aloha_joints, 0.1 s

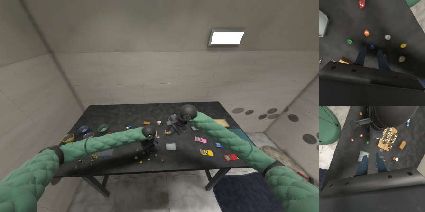R joints 36 38 -46 130 -119 91 -64, 583 -61 222, 13 41 -90, 70 61 37, 24. L joints 46 37 -76 118 -127 93 -74, 568 69 31, 0 0 -100, -52 85 0, 32. Torso joints 779. Camera 149 0 772, 79 0 -61, 1 -100 0
[0.799, 0.654, -1.320, 2.054, -2.220, 1.623, -1.289, 0.29, 0.631, 0.667, -0.805, 2.276, -2.076, 1.594, -1.124, 0.22, 0.779]

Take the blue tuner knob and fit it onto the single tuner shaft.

[0.793, 0.655, -1.328, 2.037, -2.229, 1.605, -1.307, 0.26, 0.631, 0.667, -0.805, 2.276, -2.076, 1.594, -1.124, 0.22, 0.779]
